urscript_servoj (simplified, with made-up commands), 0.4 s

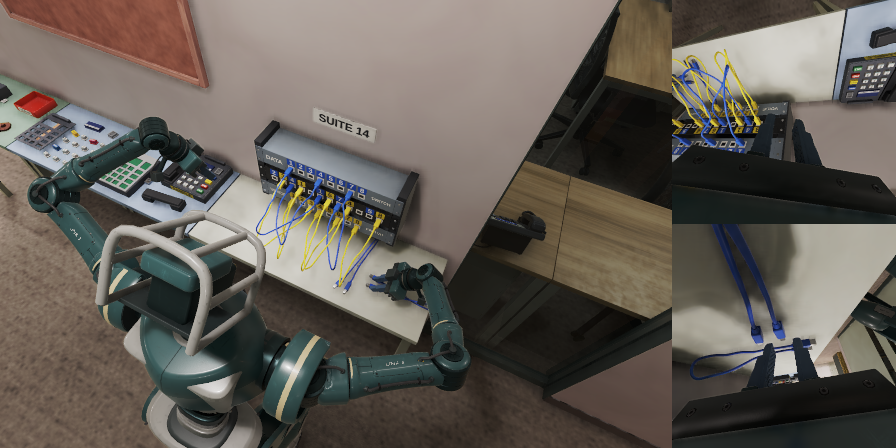R joints 86 60 -109 85 137 -60 -90, 471 -250 801, -4 67 -74, -100 -7 0, 26. L joints 139 70 -104 114 109 -89 22, 414 288 1109, 39 -18 -90, 40 92 0, 26. Torso joints 308. Base. Camera -128 -345 1929, 54 23 -81, 44 -90 4
right: servoj([1.5060, 1.0542, -1.8960, 1.4841, 2.3874, -1.0440, -1.5779])
right: rq_move(195)
left: servoj([2.4206, 1.2259, -1.8077, 1.9881, 1.9033, -1.5521, 0.3909])
left: rq_move(195)
set_torso([0.308])
set_base([0.000, 0.000, 0.0000])

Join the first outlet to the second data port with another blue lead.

right: servoj([1.4612, 1.0418, -1.8930, 1.4672, 2.3790, -1.0177, -1.6019])
